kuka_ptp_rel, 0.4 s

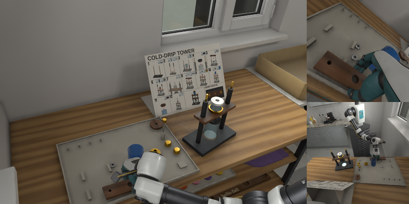R joints 27 -7 70 -33 -69 54, 581 -237 31, 5 5 -100, 69 -73 0, 45, tips 15 16 125, 24 76 126, 7 76 126, -10 40 66, -22 39 60. Torso joints 372. Base. Camera 350 300 825, 23 -77 -60, -95 -31 4

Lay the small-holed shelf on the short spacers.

GRIP(28.3)
SET_thumb({thumb_x 1.9, thumb_y 14.6, thumb_z -4.6})
SET_index({index_x -0.7, index_y -5.6, index_z -1.7})
SET_middle({middle_x -1.3, middle_y -6.0, middle_z -3.4})
SET_ring({ring_x 0.0, ring_y 0.0, ring_z -2.8})
SET_little({little_x 0.8, little_y 0.0, little_z -2.1})
